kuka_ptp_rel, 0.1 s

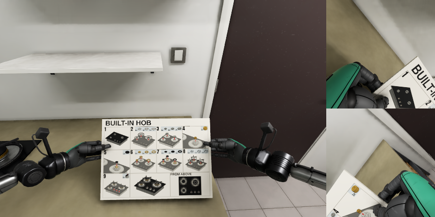R joints 36 75 -61 113 47 -7 128, 504 -184 191, 32 93 -17, 81 -36 -46, 0, tips 15 40 124, 18 53 126, 5 53 124, -12 51 122, -28 53 109. L joints 21 74 -44 111 76 -8 95, 504 203 186, 32 -93 -17, -81 -36 45, 0, tips 16 -39 124, 21 -53 125, 6 -51 125, -13 -50 121, -27 -57 109. Torso joints 344. Base. Camera 108 -2 603, 84 -2 -53, -2 -100 0

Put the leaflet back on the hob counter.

R: PTP_REL {A1 1.30, A2 -0.72, A3 -1.68, A4 -1.24, A5 0.75, A6 0.45, A7 -0.82}
R: SET_index({index_x -0.5, index_y 1.6, index_z 1.2})
L: PTP_REL {A1 0.74, A2 -0.89, A3 -0.76, A4 -1.10, A5 1.10, A6 -0.37, A7 -1.59}
L: GRIP(0.4)
